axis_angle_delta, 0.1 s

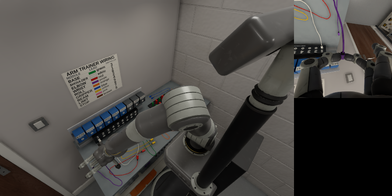R 414 427 285, 48 30 -83, -20 95 23, 6, tips 0 -17 157, 30 95 176, 0 13 160, -30 95 176. Base. Camera -52 457 1084, 55 -50 -67, -68 -73 -2

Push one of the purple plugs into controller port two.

position: -0.3 -0.7 4.5; rotation: -0.02 -0.30 -0.95 1.0; gripper: 0.0; thumb: 0.0 1.8 -1.1; index: 0.0 -0.1 0.0; middle: 0.0 -2.7 -1.8; ring: 0.0 -0.1 0.0
base: 0.0 0.0 0.0
